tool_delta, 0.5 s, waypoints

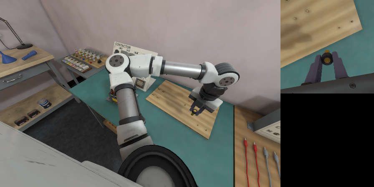R 281 413 262, 0 100 0, 58 0 -81, 23. Base. Head 20 47. Camera 552, 0 73 68, 100 0 0

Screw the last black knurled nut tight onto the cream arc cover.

R406320466500500436489 B500500500
